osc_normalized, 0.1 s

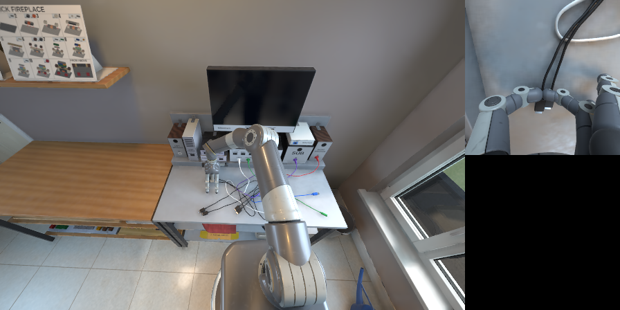R 637 265 16, -6 7 -100, -100 0 6, 0, tips 0 -12 158, 30 108 170, 0 9 160, -30 103 173. Base. Camera 20 154 920, 68 -3 -74, -4 -100 0

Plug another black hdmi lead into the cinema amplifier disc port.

[0.000, -0.013, 0.084, 0.000, -0.002, -0.056, 1.00, 0.000, 0.000, 0.000, 0.000, -0.013, 0.008, 0.000, 0.000, 0.000, 0.000, 0.000, 0.000, 0.000, 0.000, 0.000]
